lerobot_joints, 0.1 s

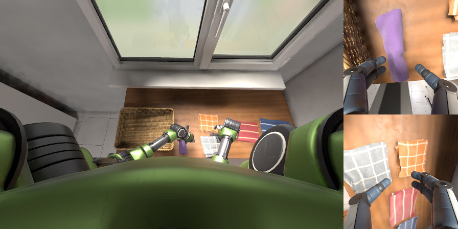R joints 27 -22 106 -9 -99 -27, 299 -323 144, 37 -1 -93, 93 0 37, 44, tips 0 -31 145, 12 30 146, -12 30 146. L joints -53 -5 79 38 -52 112, 257 -99 83, -1 0 -100, -21 -98 0, 63, tips 0 40 146, 12 -39 147, -12 -39 146. Torso joints 824. Base. Head 0 69. Camera 86 6 1054, 36 0 -93, 0 -100 0
{"right_j1.pos": 27.3, "right_j2.pos": -22.5, "right_j3.pos": 105.5, "right_j4.pos": -8.6, "right_j5.pos": -99.0, "right_j6.pos": -27.1, "right_grip.pos": 35, "right_thumb_x.pos": 0.0, "right_thumb_y.pos": -30.9, "right_thumb_z.pos": 145.2, "right_index_x.pos": 11.5, "right_index_y.pos": 29.9, "right_index_z.pos": 146.3, "right_middle_x.pos": -11.5, "right_middle_y.pos": 30.2, "right_middle_z.pos": 146.4, "left_j1.pos": -52.8, "left_j2.pos": -5.4, "left_j3.pos": 78.9, "left_j4.pos": 38.4, "left_j5.pos": -52.2, "left_j6.pos": 112.3, "left_grip.pos": 50, "left_thumb_x.pos": 0.0, "left_thumb_y.pos": 40.4, "left_thumb_z.pos": 145.6, "left_index_x.pos": 11.5, "left_index_y.pos": -39.4, "left_index_z.pos": 146.6, "left_middle_x.pos": -11.5, "left_middle_y.pos": -38.9, "left_middle_z.pos": 146.3, "t1.pos": 824.3, "forward.pos": 0.0, "left.pos": 0.0, "turn_left.pos": 0.0, "pan.pos": 0.0, "tilt.pos": 68.7}

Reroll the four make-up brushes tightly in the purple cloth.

{"right_j1.pos": 27.6, "right_j2.pos": -22.3, "right_j3.pos": 105.2, "right_j4.pos": -8.7, "right_j5.pos": -98.9, "right_j6.pos": -27.4, "right_grip.pos": 35, "right_thumb_x.pos": 0.0, "right_thumb_y.pos": -31.1, "right_thumb_z.pos": 145.3, "right_index_x.pos": 11.5, "right_index_y.pos": 30.9, "right_index_z.pos": 146.2, "right_middle_x.pos": -11.5, "right_middle_y.pos": 30.3, "right_middle_z.pos": 146.4, "left_j1.pos": -53.0, "left_j2.pos": -5.0, "left_j3.pos": 78.5, "left_j4.pos": 38.2, "left_j5.pos": -52.2, "left_j6.pos": 112.6, "left_grip.pos": 50, "left_thumb_x.pos": 0.0, "left_thumb_y.pos": 40.7, "left_thumb_z.pos": 145.6, "left_index_x.pos": 11.5, "left_index_y.pos": -39.3, "left_index_z.pos": 146.6, "left_middle_x.pos": -11.5, "left_middle_y.pos": -38.9, "left_middle_z.pos": 146.3, "t1.pos": 824.3, "forward.pos": -1.5, "left.pos": 9.3, "turn_left.pos": 0.0, "pan.pos": -0.1, "tilt.pos": 68.7}
